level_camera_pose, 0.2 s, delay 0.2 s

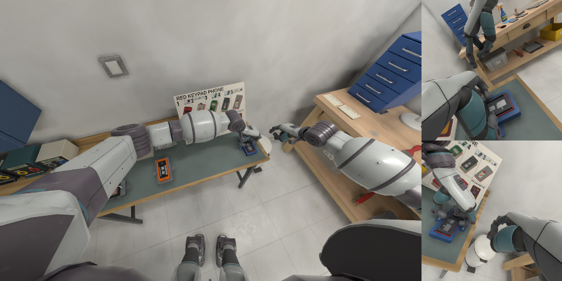R 389 662 438, 0 100 -1, -15 1 99, 0, tips 44 96 117, 40 136 149, 7 50 80. L 230 732 467, 2 100 -7, -93 0 -36, 26, tips 24 -26 134, 25 -91 135, 9 -55 93. Base. Head 2 56. Camera 759, 0 83 56, 100 0 0
R597666359500600499485501599000t500500500i500500500m500500500 L558683367502600493407500464026t500500500i500500500m500500500 B500500500 E500500

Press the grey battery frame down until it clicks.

R597666360500600499485501599000 L547675363503600493410500456022t500496500i500503500 E499500
